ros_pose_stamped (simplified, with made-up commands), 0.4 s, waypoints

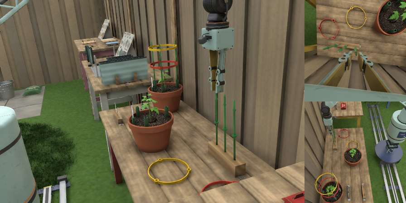R 113 -908 339, 0 1 -100, 100 -1 0, 26. Base. Camera -845 -318 699, 90 -28 -35, -32 -94 -8
pose: {position: {x: 0.1134, y: -0.9083, z: 0.3391}, orientation: {x: -0.711, y: -0.703, z: -0.002, w: 0.003}}
gripper: {position: 0.0257}
base: {forward: 0.0000, left: 0.0000, turn_left: 0.000}

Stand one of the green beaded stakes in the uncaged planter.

pose: {position: {x: 0.1134, y: -0.9081, z: 0.3093}, orientation: {x: -0.711, y: -0.703, z: 0.000, w: 0.001}}
